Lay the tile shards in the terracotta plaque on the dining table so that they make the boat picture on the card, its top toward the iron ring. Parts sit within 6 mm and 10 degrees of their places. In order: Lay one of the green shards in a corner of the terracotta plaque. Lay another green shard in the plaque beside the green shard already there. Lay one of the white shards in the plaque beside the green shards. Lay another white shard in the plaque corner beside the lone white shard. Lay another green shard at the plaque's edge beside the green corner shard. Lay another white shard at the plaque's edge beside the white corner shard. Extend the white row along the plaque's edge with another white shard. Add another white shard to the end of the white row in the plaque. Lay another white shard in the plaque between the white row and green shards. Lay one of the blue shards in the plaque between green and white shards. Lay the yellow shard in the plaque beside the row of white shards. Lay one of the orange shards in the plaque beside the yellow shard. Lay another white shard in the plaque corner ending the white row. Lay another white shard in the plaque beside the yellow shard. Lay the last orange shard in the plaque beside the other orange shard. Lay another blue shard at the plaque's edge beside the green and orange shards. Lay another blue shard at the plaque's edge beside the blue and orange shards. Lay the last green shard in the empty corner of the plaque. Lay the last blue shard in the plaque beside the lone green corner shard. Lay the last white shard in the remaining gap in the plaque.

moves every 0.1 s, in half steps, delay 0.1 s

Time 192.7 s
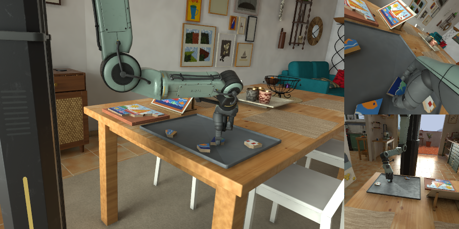C515 R554580480501600500523500597030t519521648i519589650m508552583r487549575e473515421

Rm500500496r500501497
R502494502
R497482505m500501497r500501497
R482474513500494500500
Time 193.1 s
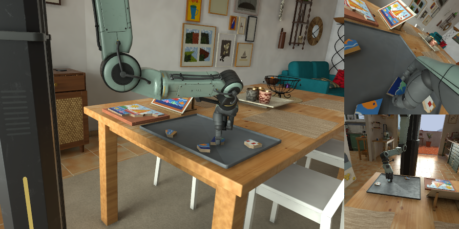C515 R554578480501600500523500597030t519521649i519589650m508552578r487550571e473515421

R461470525502488500500
R439472538502480500500m500501499r500501498
R421476551504474501500
R407486562504468501500
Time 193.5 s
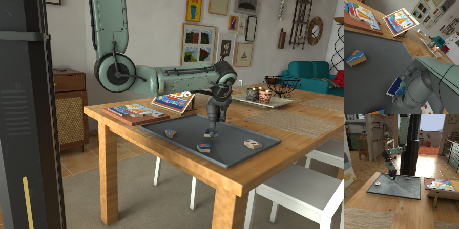C515 R543571487501600501511499599031t519521649i519589650m508554576r487551568e468515419

R398492568504464501500
R394496568507464503500
R392498569507464503500
R392502569507464503500
